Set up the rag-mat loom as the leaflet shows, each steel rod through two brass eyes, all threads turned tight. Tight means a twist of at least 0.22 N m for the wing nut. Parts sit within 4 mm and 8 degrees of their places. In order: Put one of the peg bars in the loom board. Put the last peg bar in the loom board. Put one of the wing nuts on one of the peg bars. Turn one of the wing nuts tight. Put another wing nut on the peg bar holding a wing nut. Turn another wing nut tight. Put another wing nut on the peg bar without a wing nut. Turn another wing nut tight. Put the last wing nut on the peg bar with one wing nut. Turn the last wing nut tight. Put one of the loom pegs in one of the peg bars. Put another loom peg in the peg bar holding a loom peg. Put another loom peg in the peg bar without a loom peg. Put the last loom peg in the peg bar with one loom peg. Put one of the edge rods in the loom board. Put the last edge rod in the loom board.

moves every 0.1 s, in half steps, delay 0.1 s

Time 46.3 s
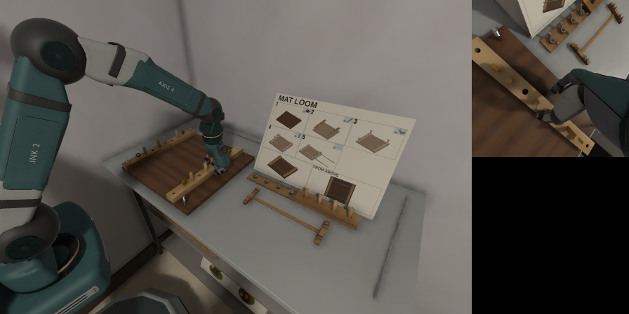C534 R474614408452580536563560451028t516516625i516575626m507544566e425507349

R500494502t499494500i499507500m500500506
R498494500t499496500m500500505
R498496500500498500500m500499504
hold
Rm500500501
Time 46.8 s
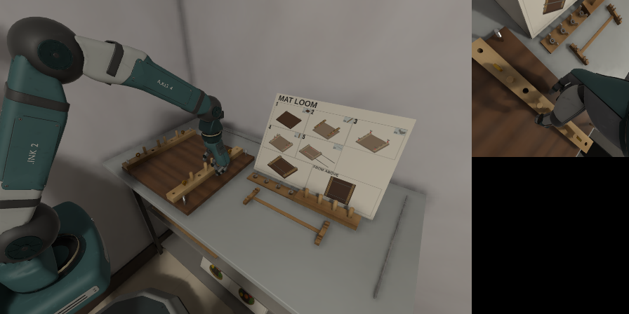C534 R474613409452580536564560452036t515511625i515582626m507544573e424507348

hold
R500498498
R503482497500502500500
R505464495
R508448494500502500500
R510444494500502500500
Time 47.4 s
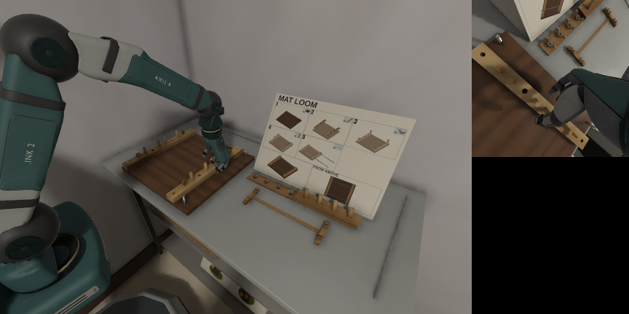C534 R475608408452580536563560451037t515511625i515582626m507544574e423506347

R510448494500502500500
R505458495500502500500
R503476497
hold
hold
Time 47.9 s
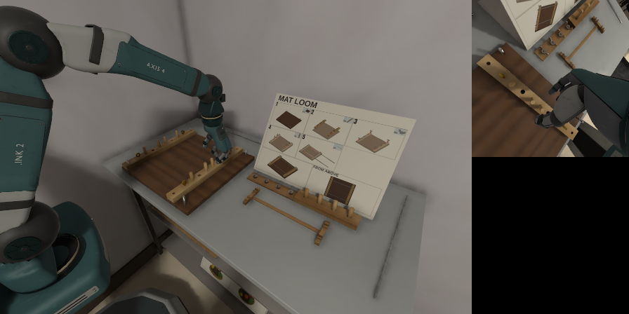C534 R476598407453580537563560450037t515511625i515582626m507544574e420504343

R500500500
Ri500501500
Rt500497500i500504500
Rt500491500i500511500
Rt500483500i500518499
Rt500480499i500519498
hold
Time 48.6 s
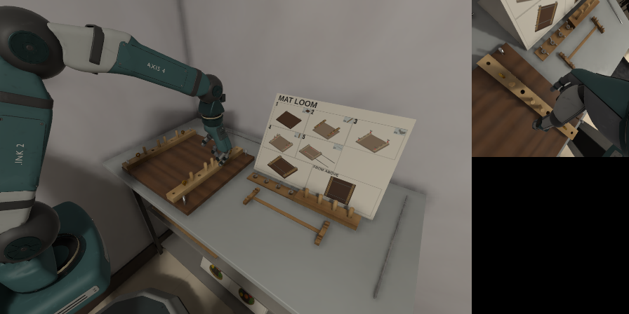C534 R476598407453580537563560450057t515498625i515597626m507544574e420504343

Rt500493498
hold
hold
hold
R500500502502492499500t500508502i500493502
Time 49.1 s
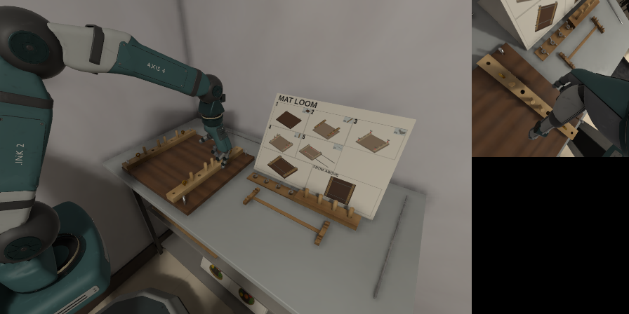C534 R476598407453580537563560450071t515488623i515605624m507544574e420504343

R499502504505484495500t500516501i500483499
R497504503506474491500t500516498
R497504503509468490500t500512495i500488493
R497504503509466488500t500506494i500495492
R495504505508464485500t500503494
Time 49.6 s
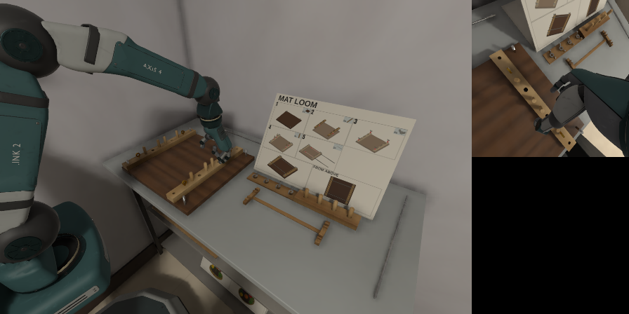C534 R476599407451581532575558467043t515506621i515586621m507544574e419503342

R495504505508464485500t500502497i500501500
R495504505506464485500t500501498i500500499
R495506505506466485500t498501499
R495504505506466483500t500500499i500499499
R495504505504464483500
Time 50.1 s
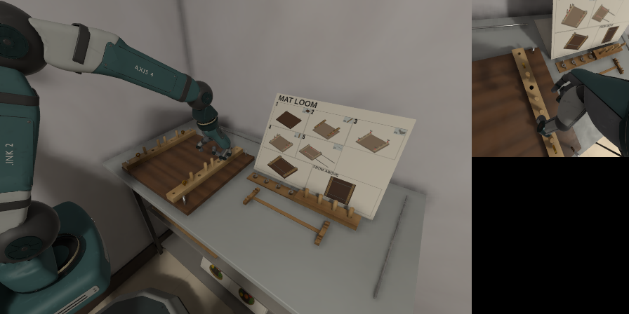C534 R474600408454586521588548497040t514509616i515584616m507544574e416501340

R495504505504464483500t501500499
R495506505502466482500
R495504505502466482500
R494502507502466482500
R492504506503466480500
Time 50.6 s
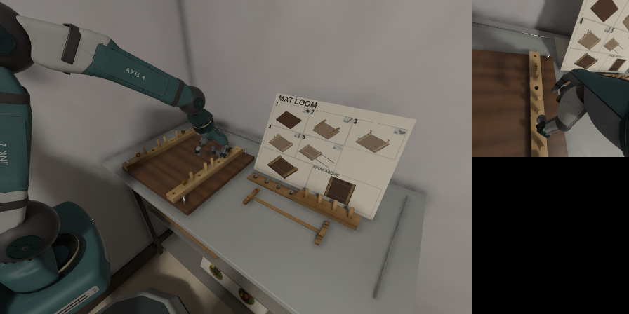C534 R474602409463592510590533527039t515510615i515584617m507544574e414500339

R493506504501466480500
R493506504501468480500
R493504504501468480500
R493504504499468479500
R491504504500468477500
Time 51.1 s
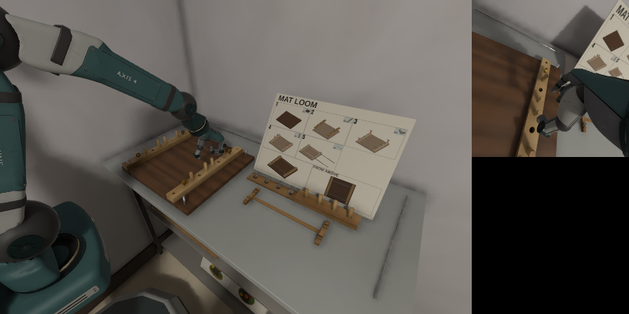C534 R472603410479598502583517554039t515510615i515584617m507544574e411499337

R492504506500468477500
R491504504500470477500
R493504504499472479500
R493504502498476483500
R493504502497482487500
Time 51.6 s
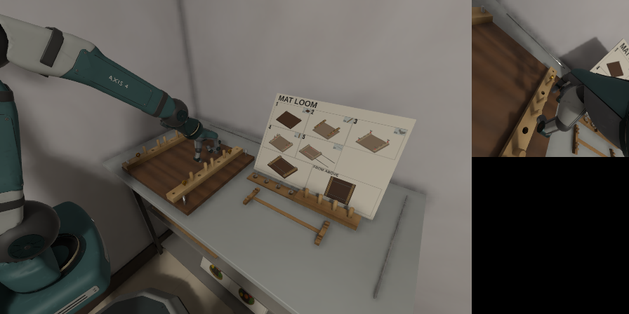C534 R471604411498600498567502574039t515510615i515584617m507544574e408498335

hold
R500502502500498498500
hold
R500500500
R498502500
R500510498
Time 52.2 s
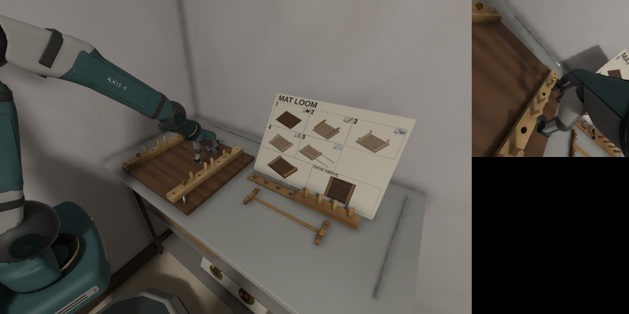C534 R471605411503600498563500578039t515510615i515584617m507544574e408498335

R501522496500502500500
R501530496
R500532498
R502530500
R502526500
